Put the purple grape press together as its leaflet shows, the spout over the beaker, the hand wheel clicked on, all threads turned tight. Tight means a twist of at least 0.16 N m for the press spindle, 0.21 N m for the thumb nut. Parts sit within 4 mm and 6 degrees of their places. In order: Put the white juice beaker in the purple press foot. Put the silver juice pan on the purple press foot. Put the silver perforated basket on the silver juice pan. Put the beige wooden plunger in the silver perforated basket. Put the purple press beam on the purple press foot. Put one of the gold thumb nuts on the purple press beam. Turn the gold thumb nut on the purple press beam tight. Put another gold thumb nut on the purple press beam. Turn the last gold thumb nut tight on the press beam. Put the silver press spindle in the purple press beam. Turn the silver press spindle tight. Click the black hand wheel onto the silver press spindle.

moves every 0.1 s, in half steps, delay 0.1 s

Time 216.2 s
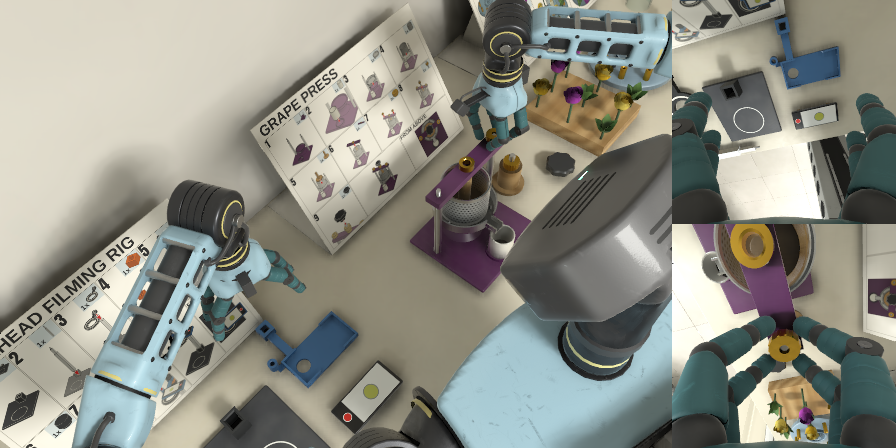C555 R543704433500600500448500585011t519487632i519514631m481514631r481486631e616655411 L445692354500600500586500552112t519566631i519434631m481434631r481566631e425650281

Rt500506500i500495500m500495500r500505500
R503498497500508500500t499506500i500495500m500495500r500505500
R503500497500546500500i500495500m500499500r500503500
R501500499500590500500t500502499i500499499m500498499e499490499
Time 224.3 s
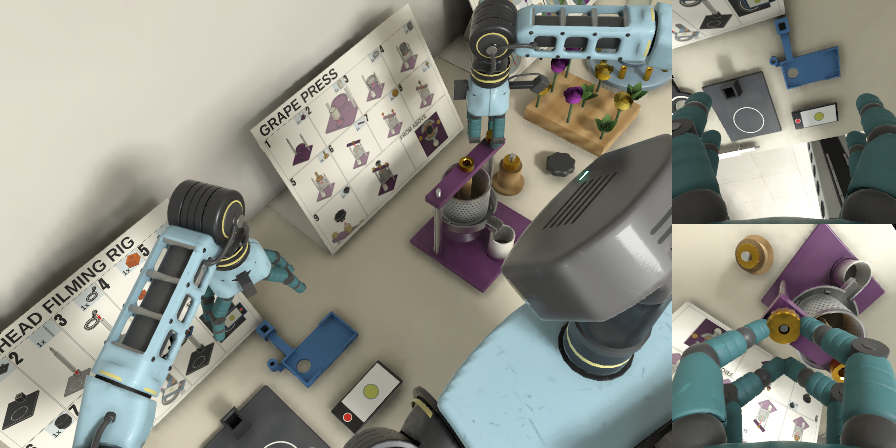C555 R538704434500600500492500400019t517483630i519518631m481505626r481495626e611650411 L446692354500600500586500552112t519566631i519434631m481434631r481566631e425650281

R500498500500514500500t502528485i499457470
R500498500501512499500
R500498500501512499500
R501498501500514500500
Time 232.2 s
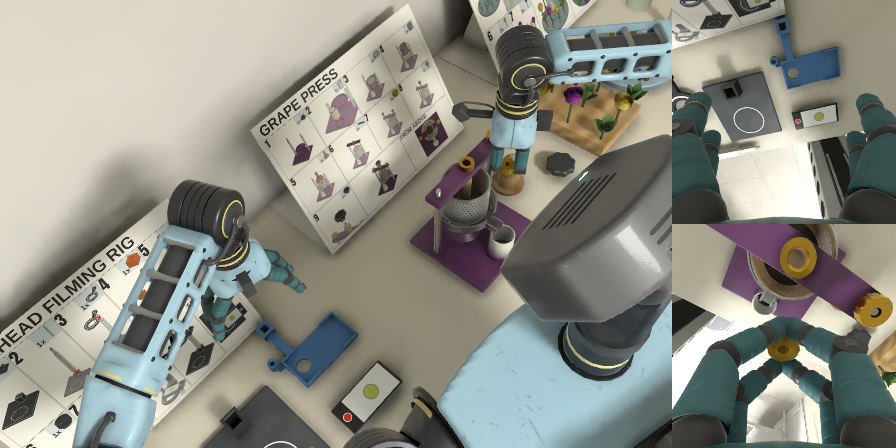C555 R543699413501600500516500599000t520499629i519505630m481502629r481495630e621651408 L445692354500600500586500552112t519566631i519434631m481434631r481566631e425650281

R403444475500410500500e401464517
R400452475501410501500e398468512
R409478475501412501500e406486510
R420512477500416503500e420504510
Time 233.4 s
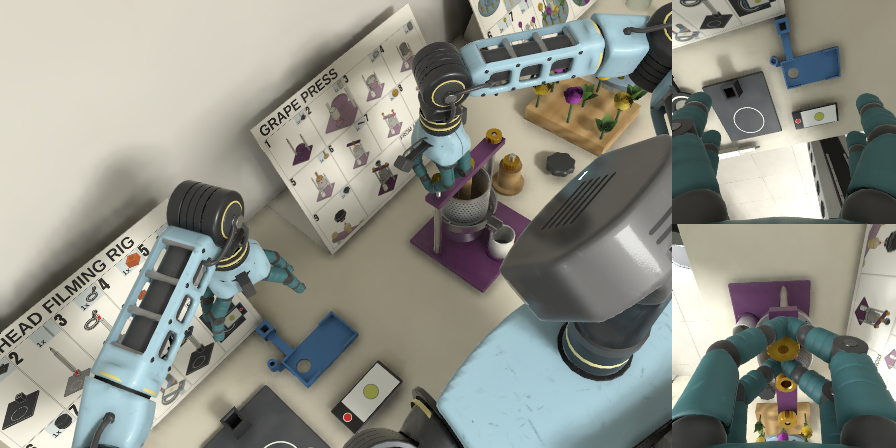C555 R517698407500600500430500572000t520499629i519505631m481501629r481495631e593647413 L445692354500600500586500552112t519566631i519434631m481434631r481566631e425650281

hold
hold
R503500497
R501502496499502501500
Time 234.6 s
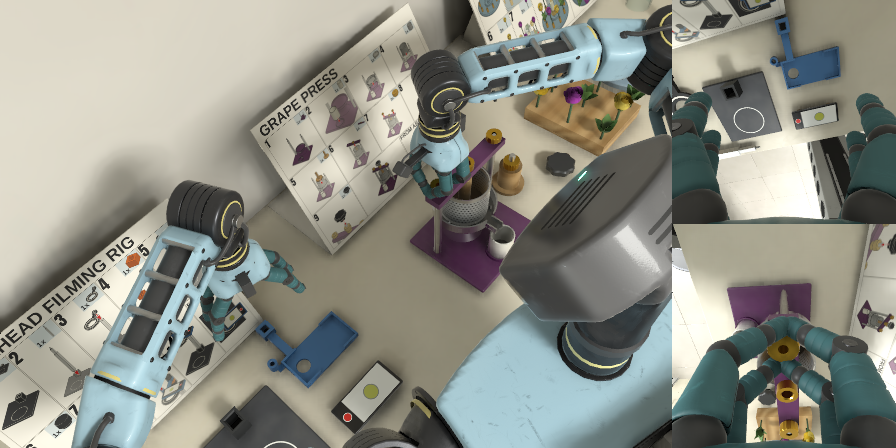C555 R516701406500600500431500572000t520499629i519506631m481501629r481495631e593648413 L445692354500600500586500552112t519566631i519434631m481434631r481566631e425650281

R501496499
Rr500521487
hold
hold
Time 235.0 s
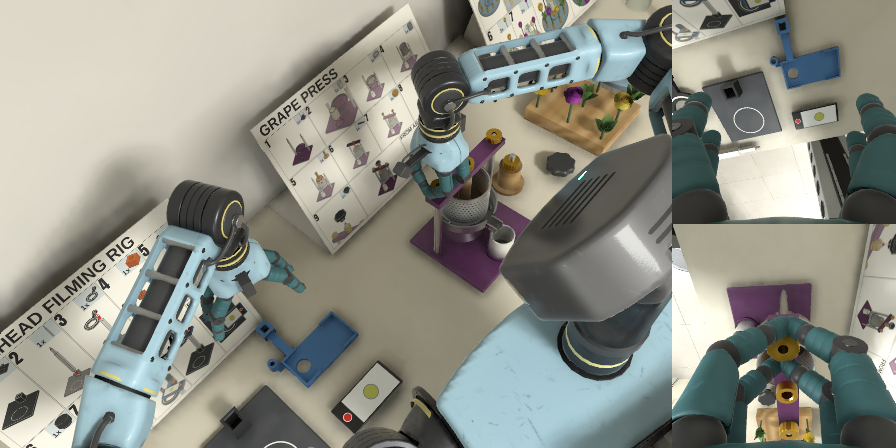C555 R516701406500600500431500572000t520499629i519506631m481501629r481494631e593649413 L445692354500600500586500552112t519566631i519434631m481434631r481566631e425650281

hold
hold
R500500500
R499502501
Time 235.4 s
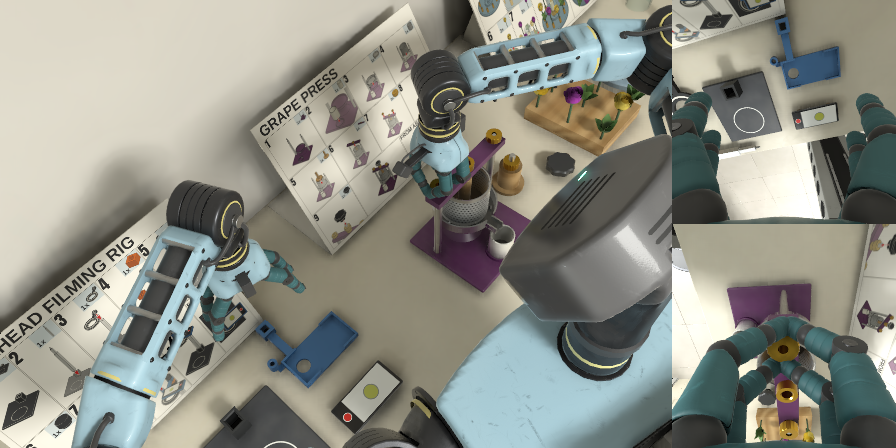C555 R516701406500600500431500572000t520499629i519506631m481501629r481494631e593648413 L445692354500600500586500552112t519566631i519434631m481434631r481566631e425650281

R499502499
hold
R500500494
R503500494
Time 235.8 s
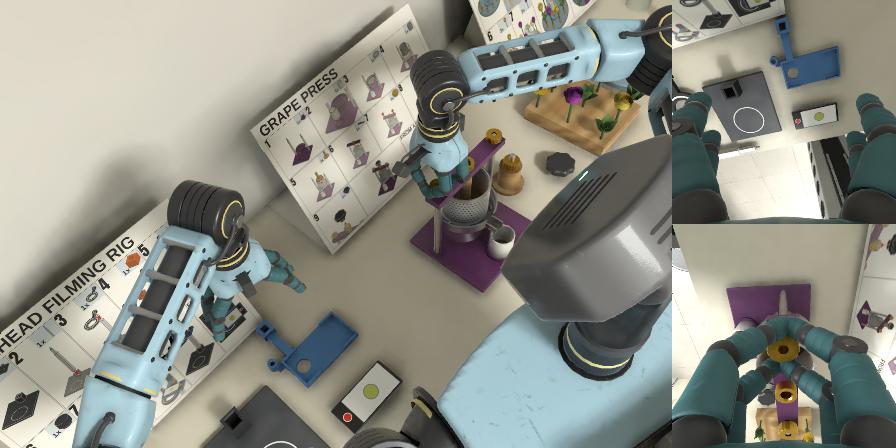C555 R516701406500600500431500572000t520499629i519506631m481501628r481494631e592649413 L446692354500600500586500552112t519566631i519434631m481434631r481566631e425650281

R505500494
R507502496
R507502498
R506500503
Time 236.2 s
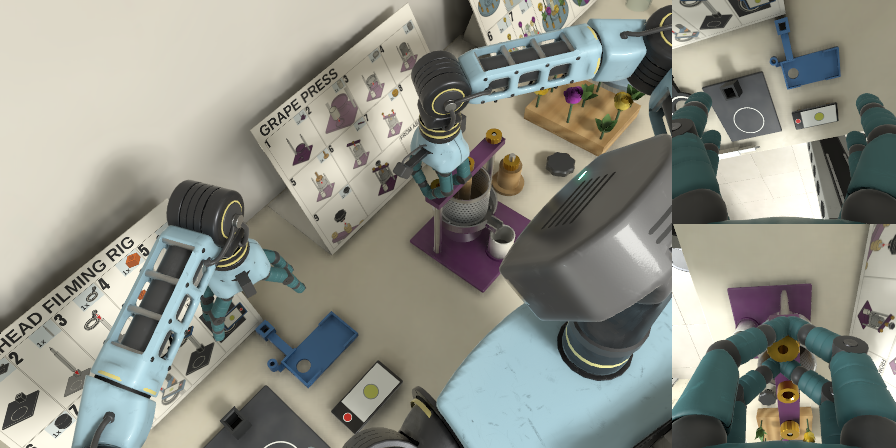C555 R517701406500600500431500572000t520499629i519507632m481500628r481494631e593649413 L445692354500600500586500552112t519566631i519434631m481434631r481566631e425650281

R502500504
hold
R499500501
R497498500
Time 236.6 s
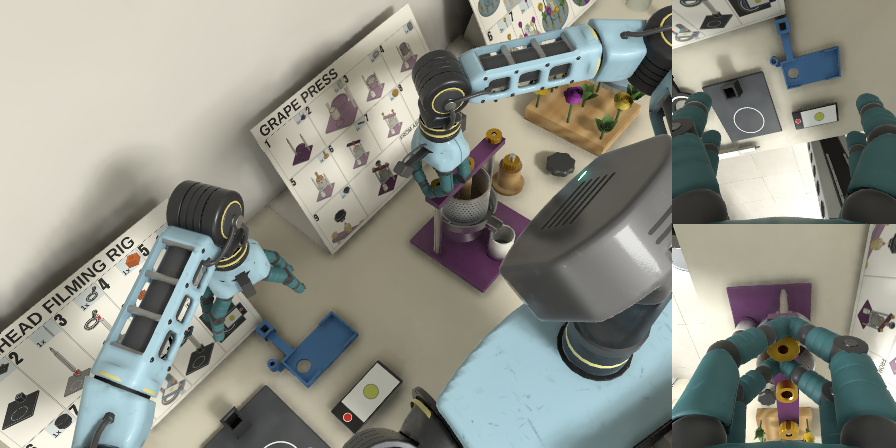C555 R517701406500600500431500572000t520500629i519507632m481501628r481493631e593649413 L445692354500600500586500552112t519566631i519434631m481434631r481566631e425650281

R499498499
R501498496
Rr500523487
Ri500477486m500485491
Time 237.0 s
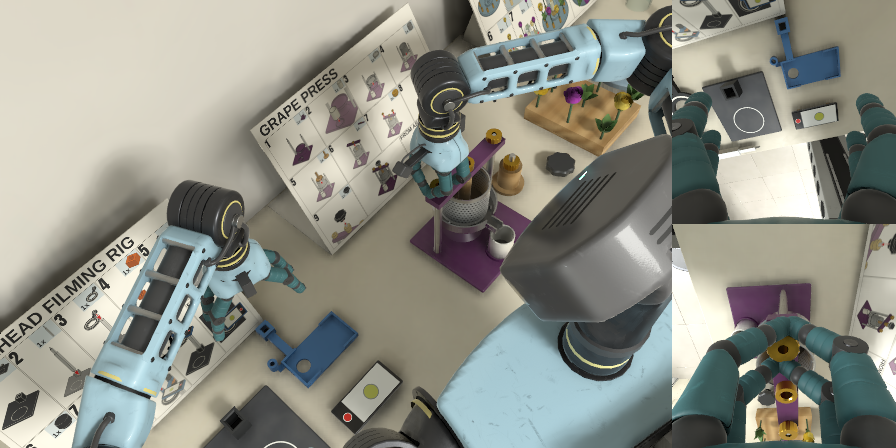C555 R516701406500600500431500572000t520500629i519508632m481500628r481493631e593649413 L445692354500600500586500552112t519566631i519434631m481434631r481566631e425650281

hold
hold
R503500497
R501504499
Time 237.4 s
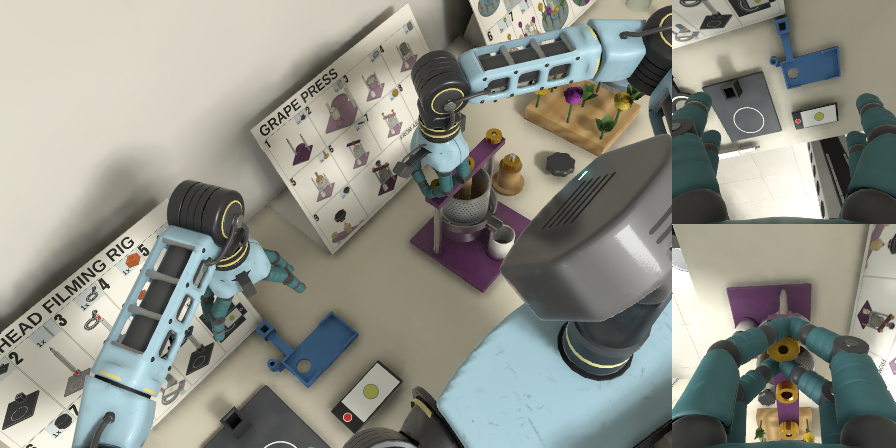C555 R516701406500600500431500572000t520500629i519507632m481500628r481493631e593649413 L445692354500600500586500552112t519566631i519434631m481434631r481566631e425650281

R501506499
R501506499
R501506499
hold
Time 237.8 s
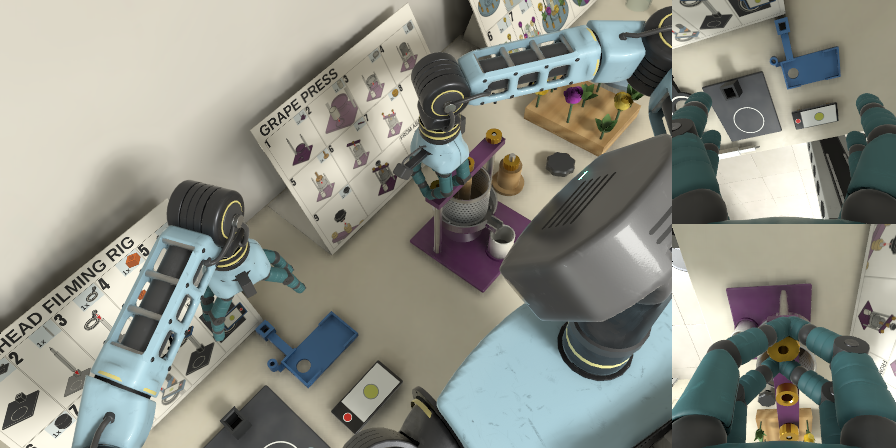C555 R516702406500600500431500572000t519500628i519507632m481500628r481493631e593649413 L445692354500600500586500552112t519566631i519434631m481434631r481566631e425650281

R501504499
R500504497
R500504497
hold
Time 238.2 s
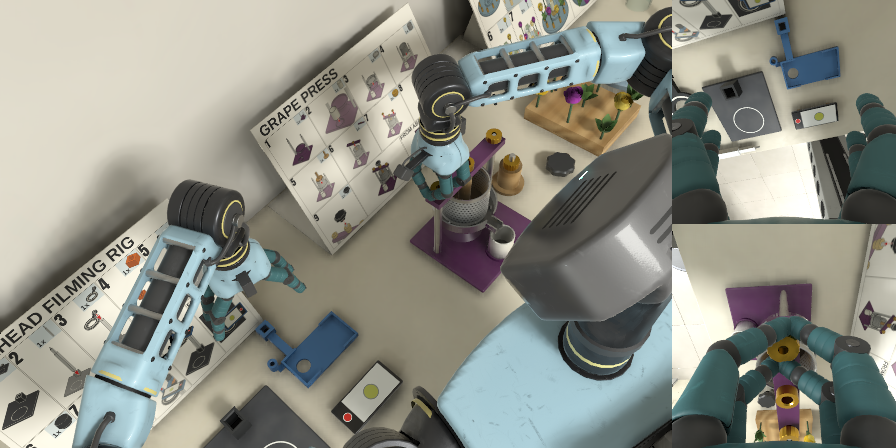C555 R517703406500600500431500572000t519500629i519509632m481500628r481493631e593650413 L446692354500600500586500552112t519566631i519434631m481434631r481566631e425650281

R501498499
R500496497
hold
R500498497
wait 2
R500498497500546500500i500476487m500486492r500522487
R500498497500592500500t499509496i500477488m500487493r500521488
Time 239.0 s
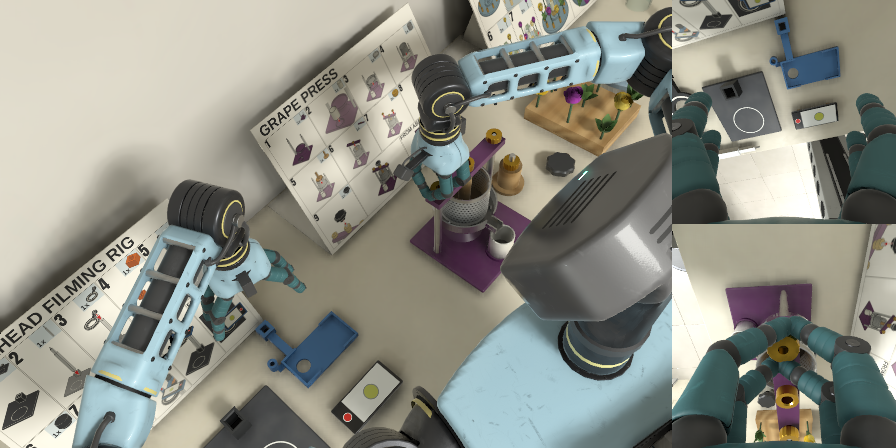C555 R517703406500600500432500573000t519500629i519509632m481500628r481493632e593650413 L446692354500600500586500552112t519566631i519434631m481434631r481566631e425650281

R500498497500626500500t499508496i500478488m500488493r500520489
R500498497500638500500i500479489m500489494r500519490e496484496
R498500496500642500500t499507496r500518490
R498498496500642500500i500480489m500489494
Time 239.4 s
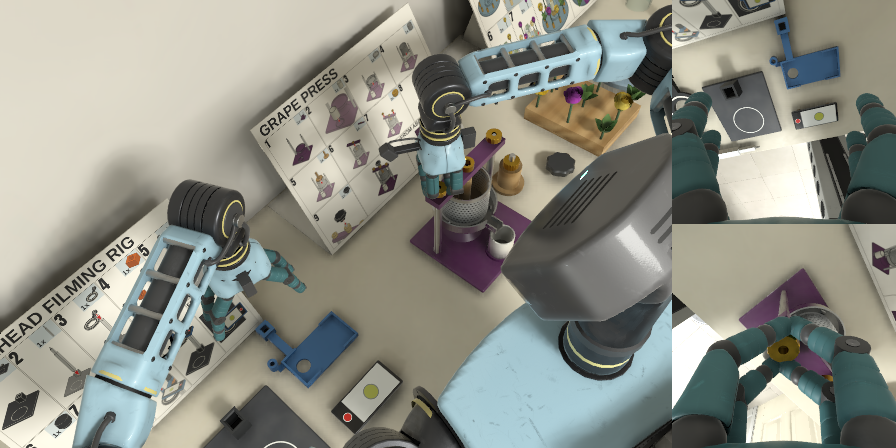C555 R517703406500600500494500600000t519500629i519509632m481500628r481494631e593648413 L446692354500600500586500552112t519566631i519434631m481434631r481566631e425650281

R500500497500642500500t499507497
R499498499501642499500i500482491r500517491e494482495
R499498499501644499500m500489494r500516491
R499500499500644500500t499506497
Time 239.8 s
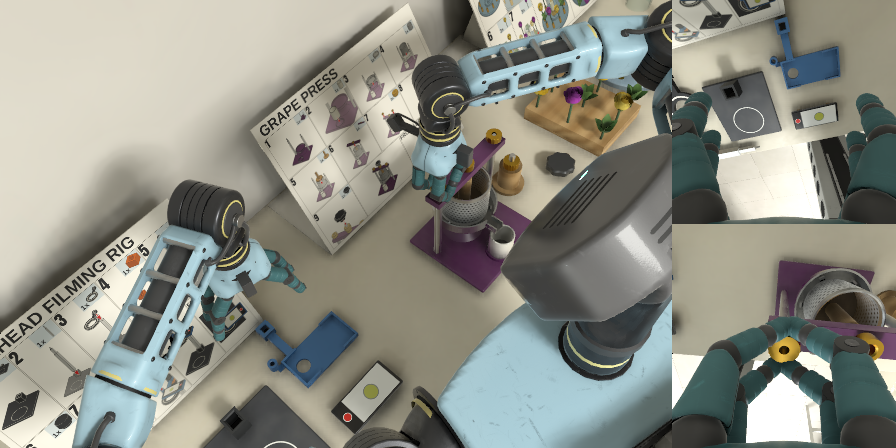C555 R517703406500600500568500573000t519500629i519507632m481501629r481495631e593646413 L446692354500600500586500552112t519566631i519434631m481434631r481566631e425650281

R499500499500644500500e498478493
R500500497500644500500r500515492
R500500497500644500500
R500500497500642500500m500488494
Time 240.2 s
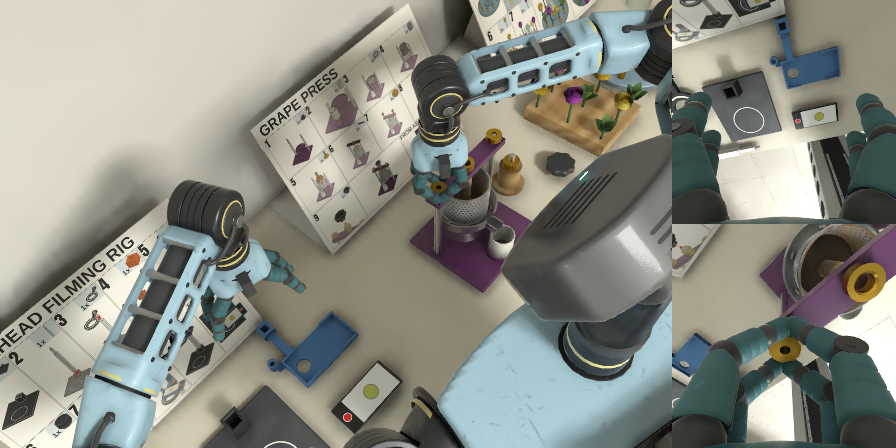C555 R516703406500600500600500499000t520500628i519507632m481502629r481496631e593642411 L445692354500600500586500552112t519566631i519434631m481434631r481566631e425650281

R500500497500642500500
R500500497500642500500i500483491
R500500497500644500500e493476490
R500500497500644500500
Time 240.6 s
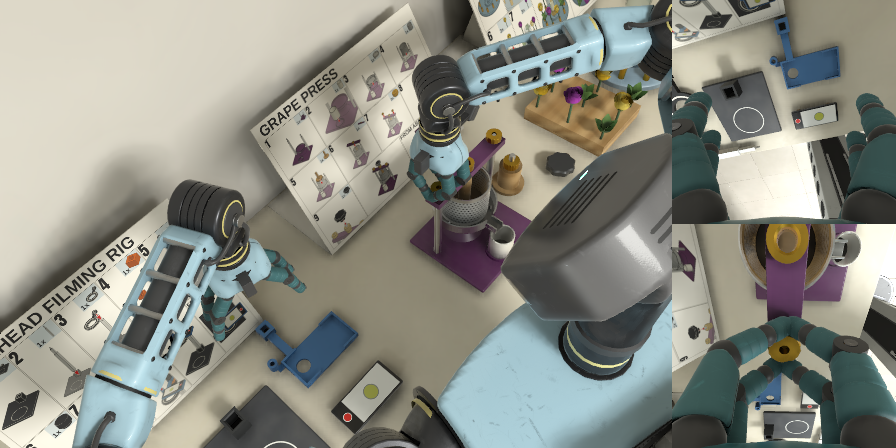C555 R516703406500600500567500426000t520500629i519507632m481502629r481495631e593640410 L446692354500600500586500552112t519566631i519434631m481434631r481566631e425650281

R500500497500644500500
R500500497500642500500
R500500497500642500500e490476488
R500500497499642499500
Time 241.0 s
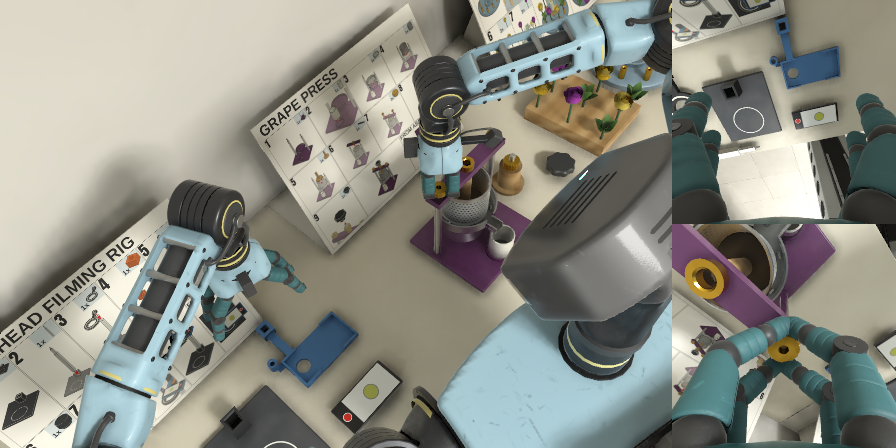C555 R516703406500600500481500402000t520499629i519507632m481501629r481494631e592635408 L446692354500600500586500552112t519566631i519434631m481434631r481566631e425650281

R500500497500644500500
R500500497500636500500
R500500497500598500500
hold
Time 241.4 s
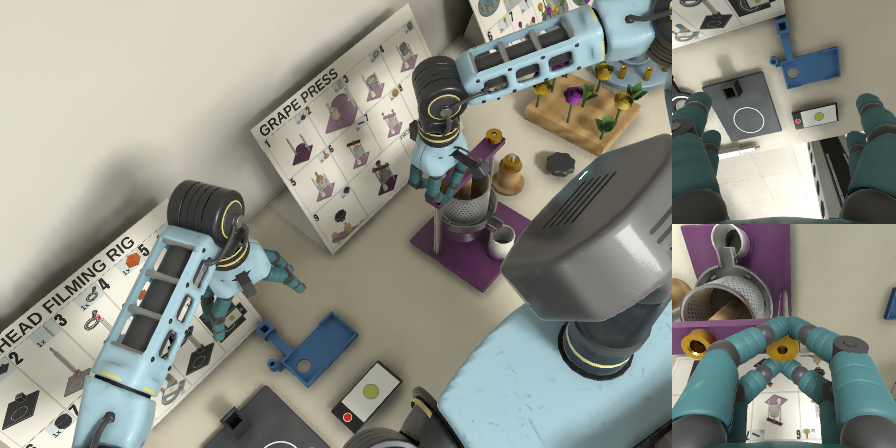C555 R516703406500600500423500437000t520498629i519507632m481501629r481494631e591632407 L445692354500600500586500552112t519566631i519434631m481434631r481566631e425650281

hold
hold
hold
hold
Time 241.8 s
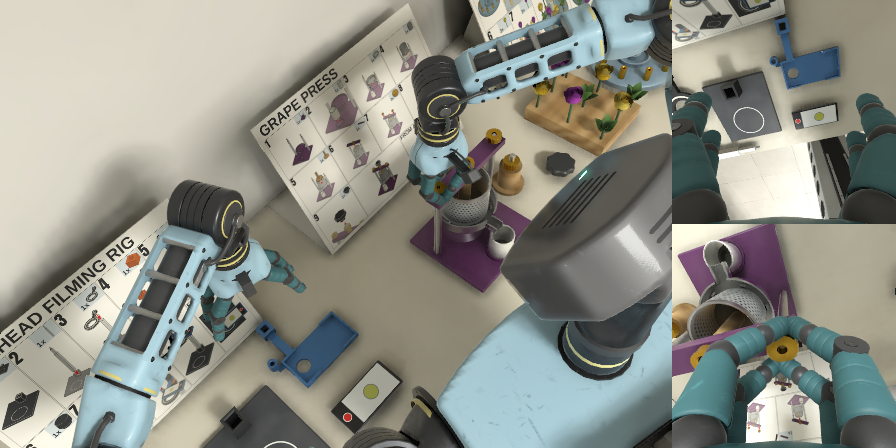C555 R516703406500600500414500449000t520498629i519508632m481501629r481494631e591631406 L445692354500600500586500552112t519566631i519434631m481434631r481566631e425650281

R501498499
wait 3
R501498499
hold
Rm500490494r500516491
Rt499507496i500483490m500491494r500515491
R501500499t499506497i500484491m500492495r500514492
R500502497t499500498i500491494m500499497r500506495
Rt499489501i500503498m500512501r500494499
R501502496t499483502i500511500m500519503r500486501
R503500497500490500500t499484503i500511501m500521504r500484502
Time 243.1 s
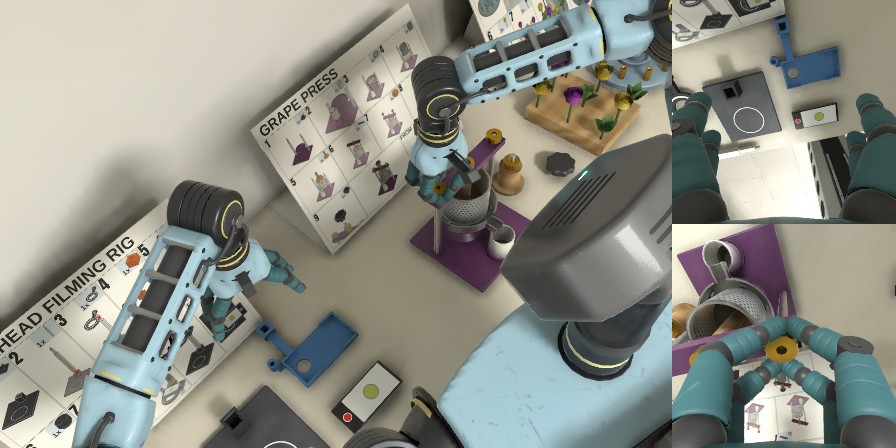C555 R516703406500600500414500448001t519492629i519509630m481506628r481492630e591631406 L445692354500600500586500552112t519566631i519434631m481434631r481566631e425650281

R504500498500450500500t499490501m500512502
R503500500500406500500t500498500i500503500m500504500r500496500
R503500500500374500500t500501500m500499500r500501500
R503500500500360500500t500502500
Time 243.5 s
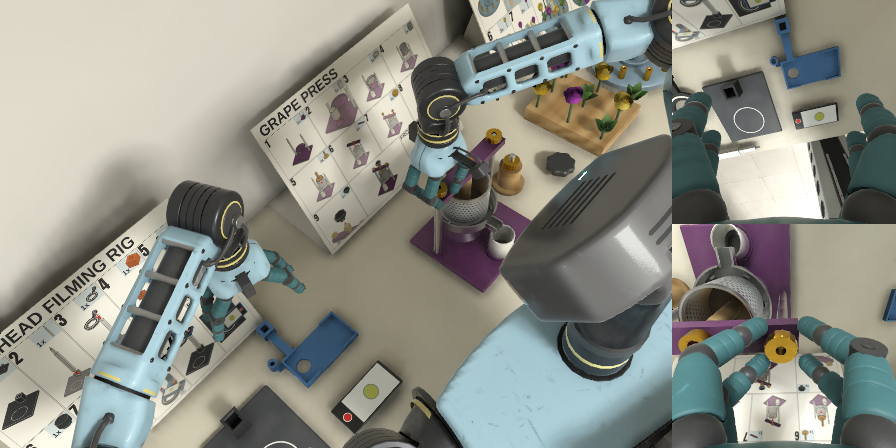C555 R516703406500600500436500423023t519480631i519519631m481521631r481479631e591632407 L445692354500600500586500552112t519566631i519434631m481434631r481566631e425650281

R501500499500356500500i500499500m500498500r500502500
R501500499500354500500t500501500e502522510
R501500499500354500500t500501500r500501500
R501498499500354500500m500499500r500501500
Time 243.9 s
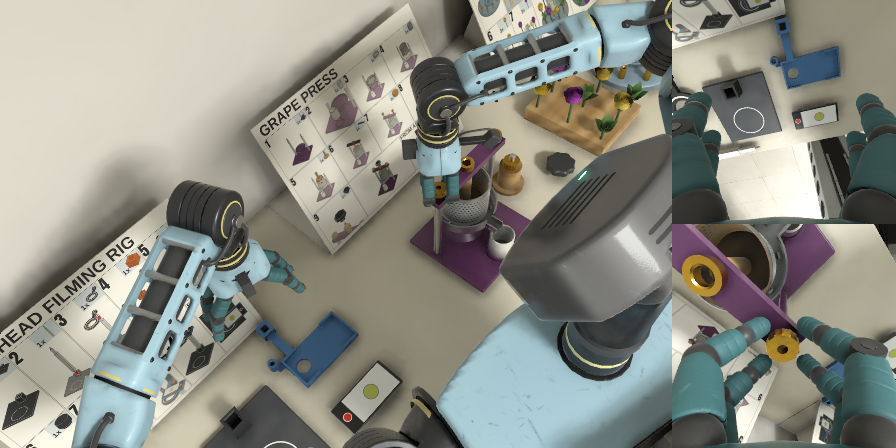C555 R516704406501600500513500401020t519482631i519518631m481519631r481481631e592637409 L445692354500600500586500552112t519566631i519434631m481434631r481566631e425650281

R501498499499354501500
R503500500499354501500r500501500
R503500500500354500500i500499500m500499501r500501500e502518507
R504500498501356501500
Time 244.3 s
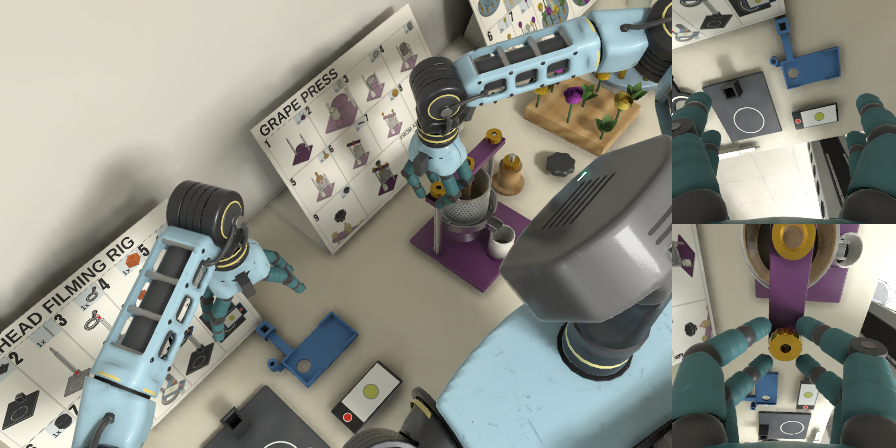C555 R516703406500600500583499445019t519482631i519518631m481518631r481482631e592641411 L445692354500600500586500552112t519566631i519434631m481434631r481566631e425650281

R503498497501354501500t500501500m500499500
R503500497500354500500
R501500499500354500500e500516506
R503500500500356500500
